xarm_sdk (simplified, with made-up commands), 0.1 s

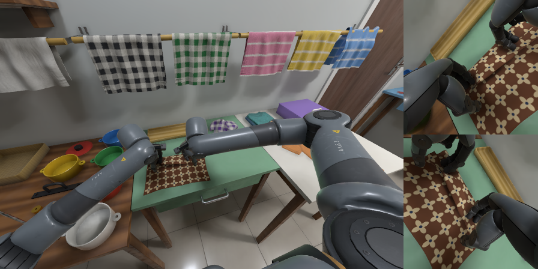R 538 -102 820, -21 -15 -97, 92 29 -25, 39, tips 17 19 124, 26 74 125, 6 75 125, -13 40 67. L 554 54 825, -22 6 -97, -94 24 23, 40, tips 17 -19 124, 26 -75 125, 6 -75 124, -13 -40 67. Base. Head -17 40. Camera 131 -25 1321, 73 -23 -64, -30 -95 0
right.set_servo_cartesian([537.6, -101.9, 820.3, -165.6, 4.7, 108.5])
right.set_gripper_position(349)
right.move_thumb(16.7, 18.9, 123.7)
right.move_index(26.0, 74.4, 125.0)
right.move_middle(5.6, 75.1, 124.5)
right.move_ring(-13.1, 40.1, 66.9)
left.set_servo_cartesian([554.3, 54.0, 824.9, 166.8, 0.0, -104.2])
left.set_gripper_position(352)
left.move_thumb(16.8, -18.6, 123.6)
left.move_index(26.1, -74.8, 124.6)
left.move_middle(5.6, -74.9, 124.4)
left.move_ring(-13.1, -40.3, 66.8)
base.move(0.0, 0.0, 0.0)
head.move(-17.3, 40.0)

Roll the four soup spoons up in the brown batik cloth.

right.set_servo_cartesian([532.4, -102.3, 819.1, -165.5, 4.7, 108.5])
right.move_thumb(16.8, 18.7, 123.7)
right.move_index(26.6, 74.4, 125.0)
right.move_middle(5.6, 74.6, 124.5)
right.move_ring(-13.2, 40.4, 67.0)
left.set_servo_cartesian([550.3, 54.3, 823.8, 166.8, 0.0, -104.3])
left.set_gripper_position(354)
left.move_thumb(16.9, -18.4, 123.6)
left.move_index(25.6, -74.7, 124.6)
left.move_middle(5.6, -75.5, 124.4)
left.move_ring(-13.3, -40.2, 66.3)
